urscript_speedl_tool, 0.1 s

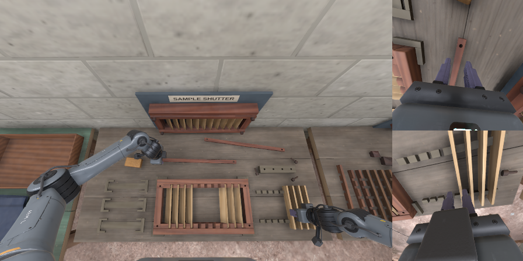R 477 852 -91, -1 100 0, 100 1 1, 23. L -197 886 176, 0 100 0, 1 0 100, 34. Base. Head 0 69. Camera 942, 0 93 36, 100 0 0

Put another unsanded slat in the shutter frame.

speedl(in_tool([-0.004, 0.009, 0.000, 0.00, 0.00, 0.00]), a=5) # right
rq_move(193) # right
speedl(in_tool([0.000, 0.000, 0.000, 0.00, 0.00, 0.00]), a=5) # left
rq_move(163) # left
set_base([0.000, 0.000, 0.00])
set_head([0.00, 0.00])
